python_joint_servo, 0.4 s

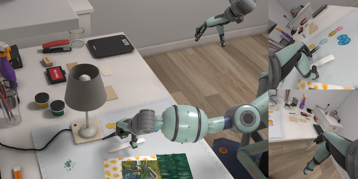R joints 97 14 -85 118 -118 101 -81, 452 43 220, 0 0 -100, 100 0 0, 96, tips 15 -12 123, 21 106 124, 4 106 125, -13 107 122. L joints 49 49 -17 44 76 -73 -64, 614 574 31, 6 5 -100, -83 56 -2, 22, tips 17 -21 106, 17 -73 108, 6 -44 74, -10 -41 66. Torso joints 313. Camera 296 1382 984, 27 -73 -63, -92 -38 4
right.servo_j([1.695, 0.249, -1.476, 2.054, -2.057, 1.762, -1.411])
right.gripper.move(0.096)
right.move_thumb(0.015, -0.012, 0.123)
right.move_index(0.021, 0.106, 0.124)
right.move_middle(0.004, 0.106, 0.125)
right.move_ring(-0.013, 0.107, 0.122)
left.servo_j([0.854, 0.861, -0.289, 0.774, 1.322, -1.267, -1.111])
left.gripper.move(0.022)
left.move_thumb(0.017, -0.021, 0.106)
left.move_index(0.017, -0.073, 0.108)
left.move_middle(0.006, -0.044, 0.074)
left.move_ring(-0.010, -0.041, 0.066)
torso.move(0.313)

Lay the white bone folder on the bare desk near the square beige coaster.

left.servo_j([0.821, 0.846, -0.278, 0.751, 1.329, -1.234, -1.145])
left.move_thumb(0.016, -0.022, 0.107)
left.move_index(0.016, -0.073, 0.108)
left.move_ring(-0.010, -0.041, 0.067)
